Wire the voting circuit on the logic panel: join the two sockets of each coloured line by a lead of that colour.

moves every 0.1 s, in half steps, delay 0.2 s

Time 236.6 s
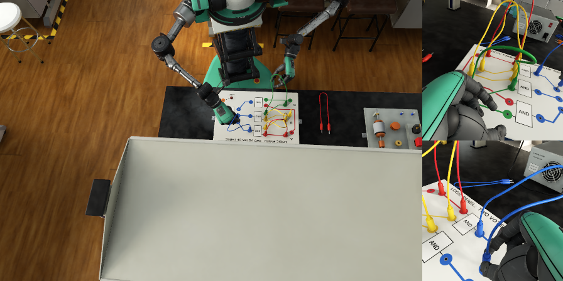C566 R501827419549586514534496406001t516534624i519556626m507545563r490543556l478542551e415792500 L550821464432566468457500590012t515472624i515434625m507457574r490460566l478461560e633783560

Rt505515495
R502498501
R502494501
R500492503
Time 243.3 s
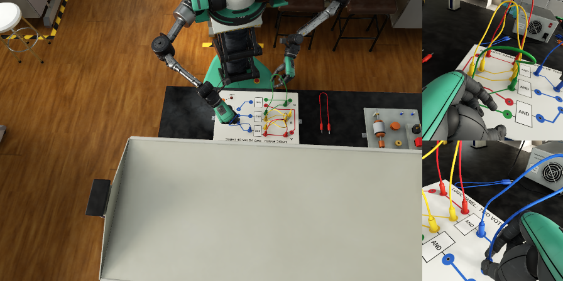C566 R501827420548587513533496406000t516537624i517554625m507544567r490541559l479541554e415792500 L550821465432566467457500590012t515472624i515434625m507457574r490460566l478461560e633783560

R497528500t500508498i501491497m500500497l500501498
R499526502t500509497i501490496r500501498
R499530502t499510497i501489496r500501498
R497536500t500510497m500501499l500500499
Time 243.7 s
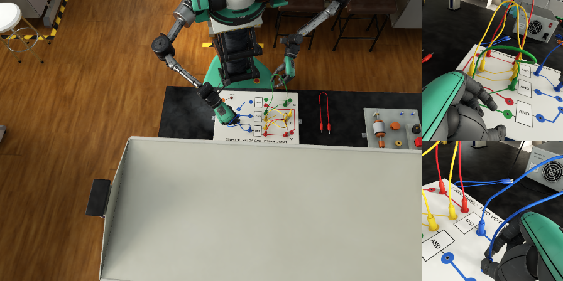C566 R501828419549586513533495406000t517537624i517554625m507544565r490542558l478541553e415793500 L550821465432566467457500590012t515472624i515434625m507457574r490460566l478461560e633783560

R496540502t499506498i501493498
Ri501494498m500500501r500500501l500500501
R496540502505500504500
Rt499505499m500499503r500499502l501499502
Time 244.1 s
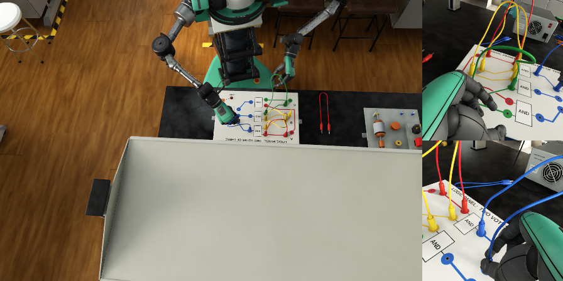C566 R501828419550586512533494406000t517537624i516554625m507545563r490543556l478542551e415793500 L550821465432566467457500590012t515472624i515434625m507457574r490460566l478461560e633783560

hold
hold
R499518502
R500504503m500500501r500500501l500500501e500488497
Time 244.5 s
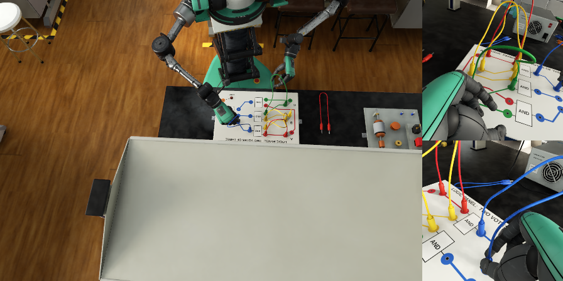C566 R501828419550586512533494406000t518537624i517554625m507544566r490542558l479541553e415794500 L550821465432566467457500590012t515472624i515434625m507457574r490460566l478461560e633783560

R502500501t498502499i500497499m500500502r500500502l500500502
Rt498495500i499505500m500498504l501498503
Rt499491500i499511500m500499504r500497504l501498504
Rt499491501i499511500m500499504r500498504
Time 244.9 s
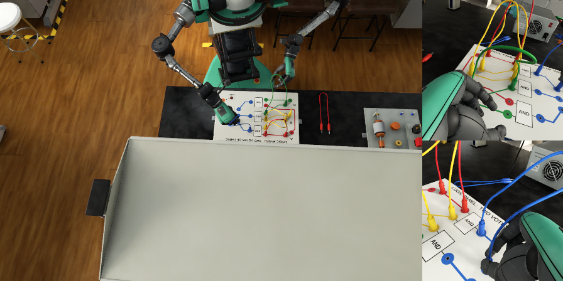C566 R502828419548586514533496406000t516537624i516555625m507544568r490542560l478540555e415792500 L550822464432566468457500590012t515472624i515434625m507457574r490460566l478461560e633783560

Ri499509500r500498503
Ri499503500m499500502r500500502l500500501
Rm499501502l500500501
R499500502r500501501 L503500500
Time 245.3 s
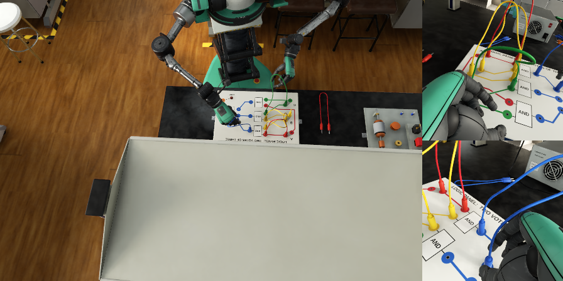C566 R501828420548587514533496406012t515528625i515566625m507543573r490539564l479538558e415792500 L550821464432566468457500590012t515472624i515434625m507457574r490460566l478461560e633783560

R493496499i500499500r500501501l500501501 L517498495498504493500
R485490496t500501500 L534496489494510485500
R475482493 L556492481491518475500
R468480492 L575490475490522467500
R461482492 L585488473488524460500
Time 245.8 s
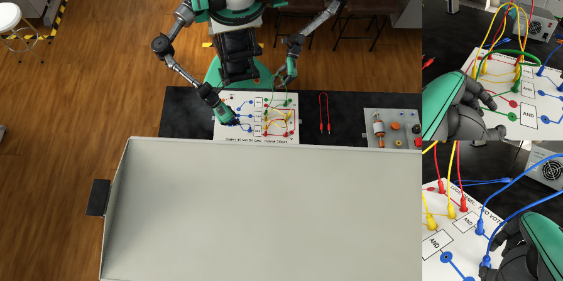C566 R500827419548587514533496406013t515527625i515566625m506543574r491540566l479539559e415792500 L553821463435569468460504591012t515472624i515434625m507457574r490460566l478461560e634782561

R455488490t500497500i500503500 L589488471487526459500t500504500i500496500
R443494488t500495500i500504500 L589488471487528459500t500505500
R434500486 L589488471487526459500
R433500488 L588488473487526459500e500488503
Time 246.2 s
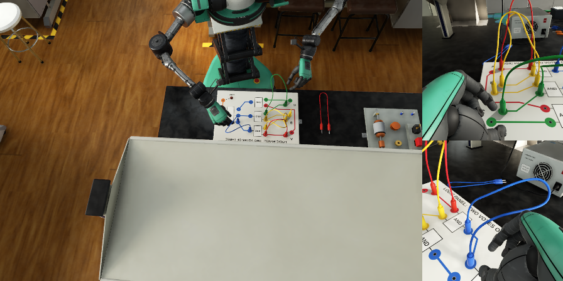C566 R492824417548587513533496406013t515528625i515567625m506543574r490540566l479539559e412791502 L571820458450582473479519596013t515473624i516433625m507457574r490460566l478461560e635779566

R436500488 L588490473487526459500e498488496
R445500489 L585490473487526459500
R453500491 L581492475488526460500
R465502496 L566496481490520467500
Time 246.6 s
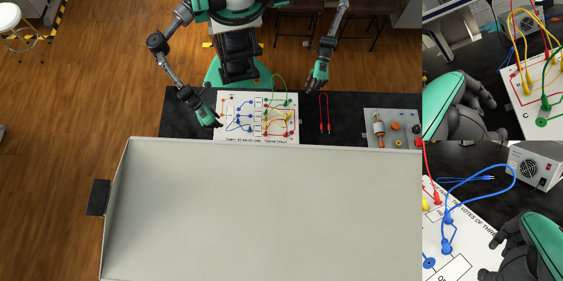C566 R479824415548586514533496406019t515523625i515570625m506544574r490540566l479539559e408791505 L590818452470591472504530595018t515477624i516430625m507457574r490460566l478461560e635777567

R475498496 L547496486492514478500
R487500497 L523498493496508489500
hold
L499500502500500497500
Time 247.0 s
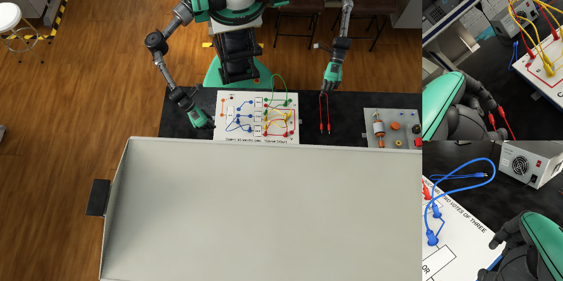C566 R471824413548587514533496406019t515523625i515570625m506544574r490540566l479539559e406791506 L605817447487594469525533591018t515477624i516430625m507457574r490460566l478461560e635777566

hold
hold
B500501499
B504506493
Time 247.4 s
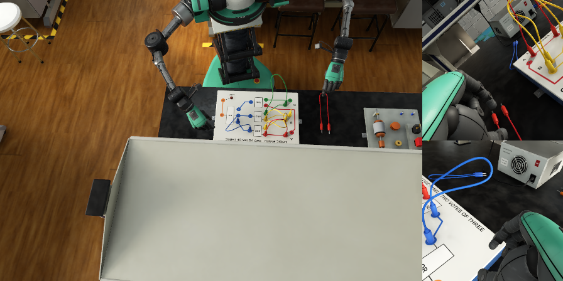C566 R470824413548587514533496406019t515523625i515570625m506544574r490540566l479539559e407791506 L605817447489594469528533590018t515477624i516430625m507457574r490460566l478461560e635777565

B510516481
L504502498 B518529467
B524539455
R507500498 B530547447
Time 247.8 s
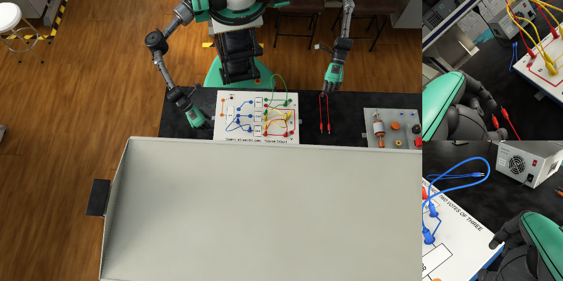C566 R468823413549586512531496405019t515523625i515570625m506544574r490540566l479539559e408791508 L604816444488594469530534589018t515477624i516430625m507457574r490460566l478461560e637777561

B533551441
B535553438
B534552439
B531548443
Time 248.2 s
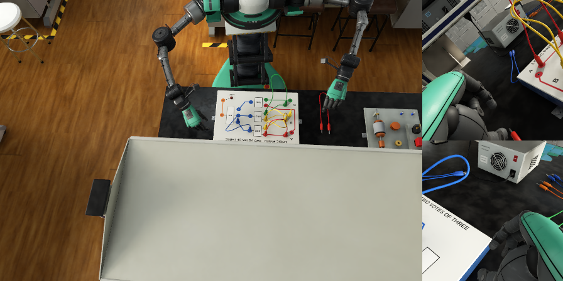C566 R464823412550587505517496401019t515523625i515570625m506544574r490540566l479539559e417791514 L603817422483594471542533584018t515477624i516430625m507457574r490460566l478461560e652777533

B527542451
B521533462
B513522475
B506510488
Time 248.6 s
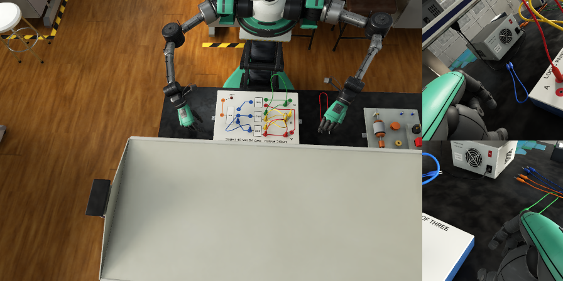C566 R457824411550587497500496400019t515523625i515570625m506544574r490540566l479539559e427791520 L596817398479594475556533576018t515477624i516430625m507457574r490460566l478461560e662777500

B502507490
B503515479
B507529461
B511540447
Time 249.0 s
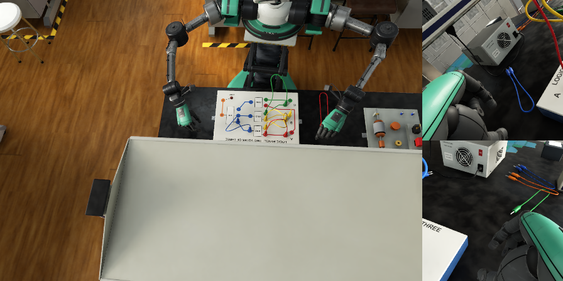C566 R455824411550587494495496400019t515523625i515570625m506544574r490540566l479539559e431791522 L593817391477594476560533573018t515477624i516430625m507457574r490460566l478461560e665777489

B513548437
B514552430
B515552428
B514548432
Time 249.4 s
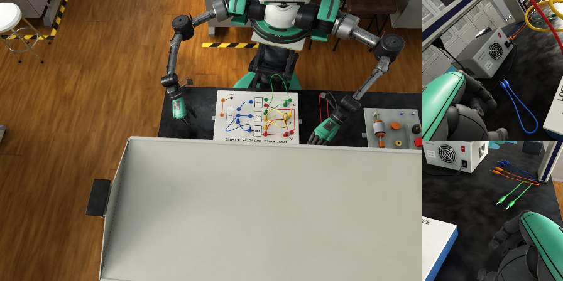C566 R448824420548587487481496402019t515523625i515570625m506544574r490540566l479539559e440791532 L582817380474594479569533564018t515477624i516430625m507457574r490460566l478461560e667777467

B512543441
B509534453
B506523469
B502510486
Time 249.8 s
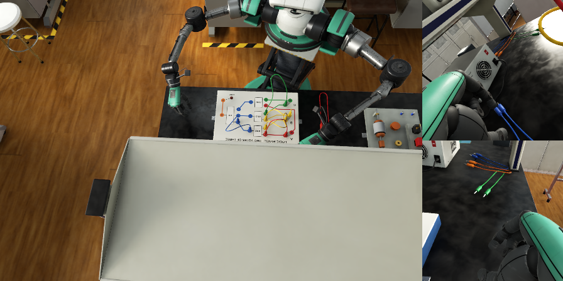C566 R441824433545587478462496408019t515523625i515570625m506544574r490540566l479539559e455791545 L565817367471594485581533549018t515477624i516430625m507457574r490460566l478461560e665777436

hold
hold
hold
hold
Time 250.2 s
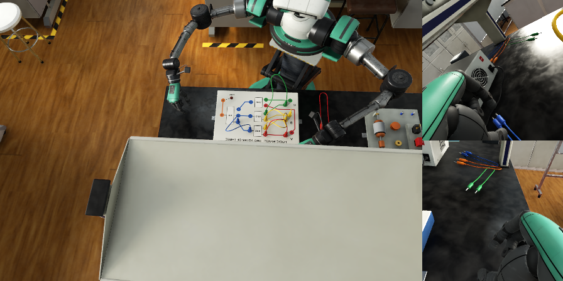C566 R440824436544587476457496410019t515523625i515570625m506544574r490540566l479539559e460791548 L559817364470594486583533544018t515477624i516430625m507457574r490460566l478461560e663777428

hold
hold
hold
R498502506 L492508497491506495500t500498500
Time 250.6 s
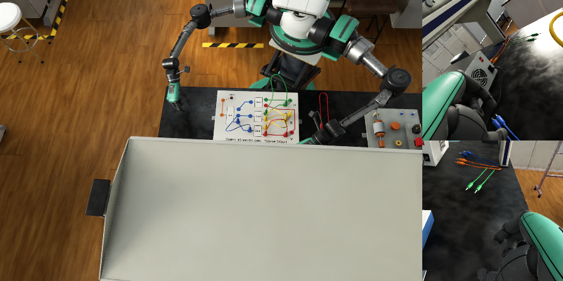C566 R440824437544587476457496410019t515523625i515570625m506544574r490540566l479539559e460791548 L559817365470594486583533544018t515477624i516430625m507457574r490460566l478461560e663777428

R497504508 L486518492480514490500t500495500i499503500
R493508509501500498500 L478528485470522484500
R493510512 L475532480462526480500t500496500i500503500
R489512517500500497500 L472538481459528478500t500499500i501500500
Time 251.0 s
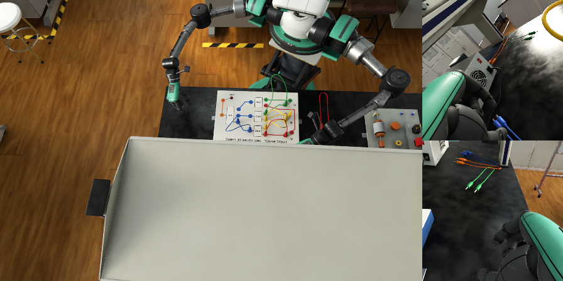C566 R439824438544587476457496410019t515523625i515570625m506544574r490540566l479539559e460791548 L558819364472594481586533538016t515475624i515431625m507457574r490460566l478461560e662778427

R490512520500500497500 L472540481459530478500t500496499i501505499m500500499r500500499l501499499
R487514523500500497500 L472540481459530478500t500499500i500501500m500499500r500501500l501500500
R487518523501500496500 L473538479458528479500t500499500r500501500
R487518523 L475538480458528479500t500495499i500503499m500500499r500500499l500500499e467504487
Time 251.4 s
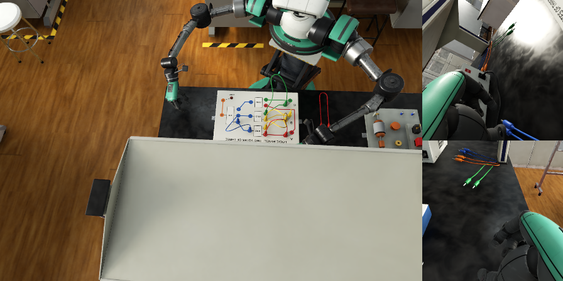C566 R437826441545586476457497410019t515523625i515570625m506544574r490540566l479539559e460792550 L553826359480590460596526511011t515471624i516433625m507457574r490460566l479461560e655779423

R488516521501500498500 L475538480459528478500t500501500i499500500m500500501r500499500l500499500e463504486
R488512519501500498500 L476534469464526482500t500499500i500501500l500499500e460510486
R490510515 L479530455471522485500t500497499i500504499m500500499r500500499l500500499
R493508512 L485516445482512491500t501491498i501509498m500500497r500500497l500500497
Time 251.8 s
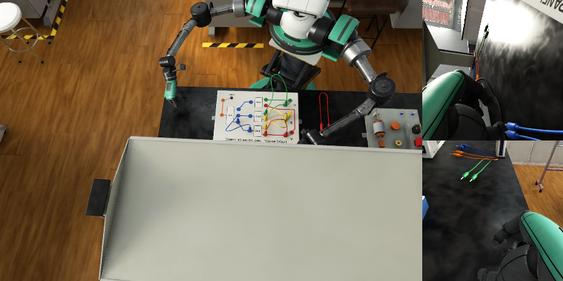C566 R435830445547585476457499410019t515523625i515570625m506544574r490540566l479539559e461793553 L547834353483577439598510485007t515468623i516436624m507457573r490460565l479461559e648780420

R495506509 L492504445t500502501i500498501m499500500r500500501l500501500
L499498466t499506502i499496502r500500502l500500501
R499500502500500497500 Lt499507502
Lm500500501l501500501
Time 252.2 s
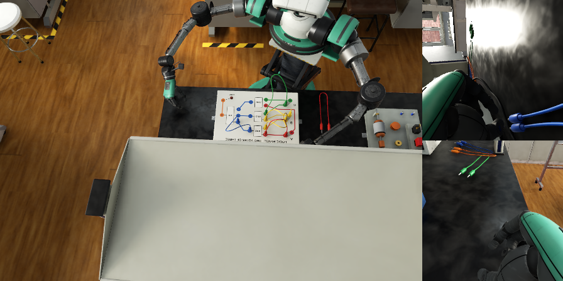C566 R433832448547585477457499410019t515523625i515570625m506544574r490540566l479539559e461794554 L544838343482570430597500475000t516464623i516440624m507457572r490460564l478461558e639784418

R502498501500500500500
hold
hold
L501502508t500501500i500499500
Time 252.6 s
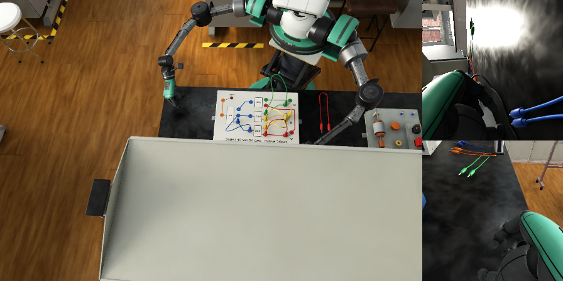C566 R433832448548584476457500410019t515523625i515570625m506544574r490540566l479539559e461794554 L544838341482569430597500475010t515471625i515435626m506457574r490460566l479461559e638785418

L504506518t500505500i500496500
L509508527
L511510534500498500500
L509510530
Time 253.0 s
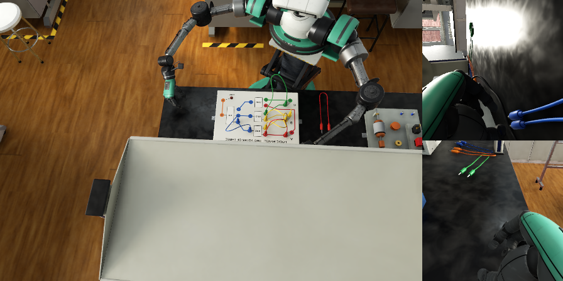C566 R433832448548585476457499410019t515523625i515570625m506544574r490540566l479539559e461794554 L544838343482569430597500475012t515472625i515434626m506456574r490460566l479461560e640785418

R500500500 L507514523e513490503
L504514511
L501516506
L499516502
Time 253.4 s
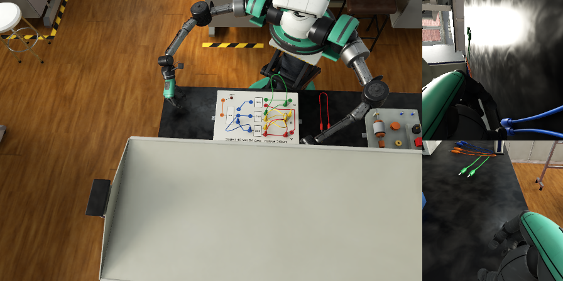C566 R433832448548585476457499410019t515523625i515570625m506544574r490540566l479539559e461794554 L546841349483569430597500476017t514476625i515432626m506456574r490460566l479461560e644783419

L502518501
L505512497
L511506493
L514502488
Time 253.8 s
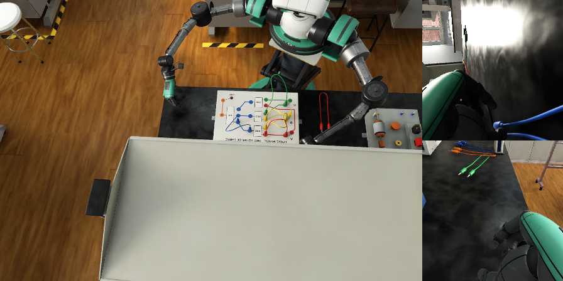C566 R433832448548585476457499410019t515523625i515570625m506544574r490540566l479539559e461794554 L546844350483569430597500476017t514476625i515432626m506456574r490460566l479461560e644784419

L514502488
L504500488
L496500486t501500500
L491500485
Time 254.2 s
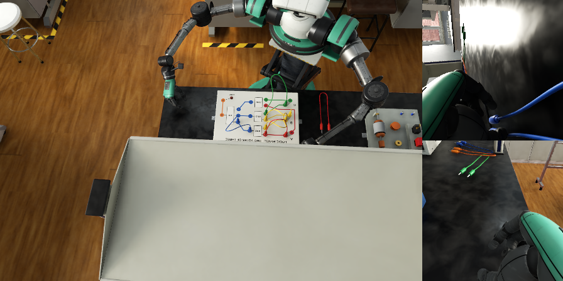C566 R433832448548585476457499410019t515523625i515570625m506544574r490540566l479539559e461794554 L548845348483569430597500476016t514475625i515432626m506456574r490460566l479461560e644785419

L490500487
L490500487
L488500486t501500499
L488500486
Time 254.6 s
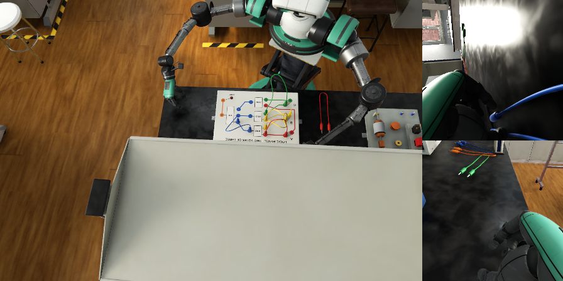C566 R433832448548585476457499410019t515523625i515570625m506544574r490540566l479539559e461794554 L547846345483569430597499476017t515476625i515432626m506456574r490460566l479461560e642786419

L490500487
L490504490t501499500
L492506494
L494506498
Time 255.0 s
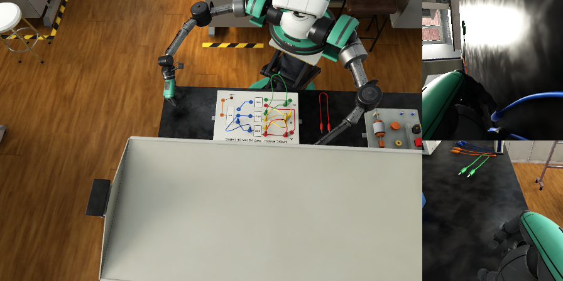C566 R433832448548585476457499410019t515523625i515570625m506544574r490540566l479539559e461794554 L545846342483569430597499476017t515476624i515432626m506456574r490460566l479461560e638788418

hold
hold
hold
L501502498i500502500
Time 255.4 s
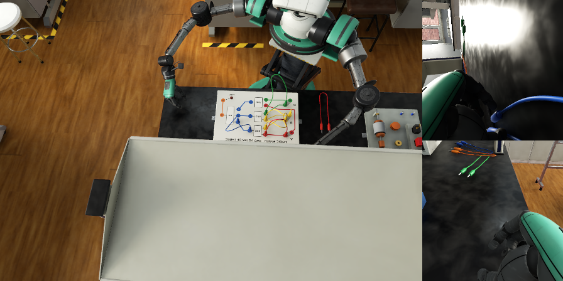C566 R433832448548585476457499410019t515523625i515570625m506544574r490540566l479539559e461794554 L544846341483569430597499476017t514476624i515432626m506456574r490460566l479461560e637789418

Lt501495501i500506500
Li500506500
L500502500t501495500i500507500
Lt502493500i501507500
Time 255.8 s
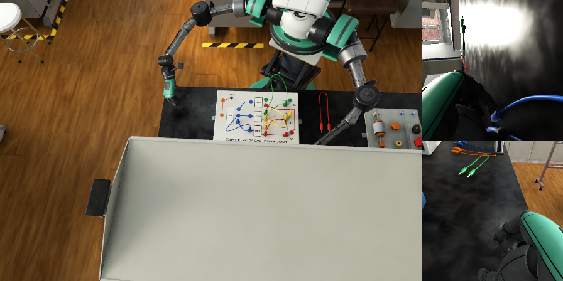C566 R433832448548585476457499410019t515523625i515570625m506544574r490540566l479539559e461794554 L544846341483569430597499476016t514476624i515434626m506456574r490460566l479461560e637789418

Lt502493500i501507500
L500500500t502493500i501507500
L500498500t502492499i501507499
Lt501491499i500503499
